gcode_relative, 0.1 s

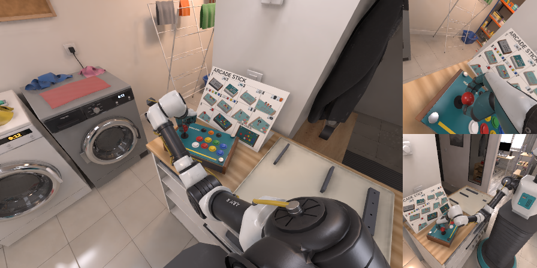R 563 -347 112, 0 1 -100, 56 -83 -1, 27, tips 14 26 124, 24 68 125, 6 68 125, -10 41 57, -21 40 52. Base. Head -38 42. Camera 71 -55 611, 57 -45 -69, -61 -79 2

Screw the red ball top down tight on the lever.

G91 G1 X0.0 Y0.2 Z0.5 A0.0 B0.0 C-9.7 S11.8
M100 (ring) -0.9 1.1 -1.0
M100 (little) -0.4 1.0 -0.7
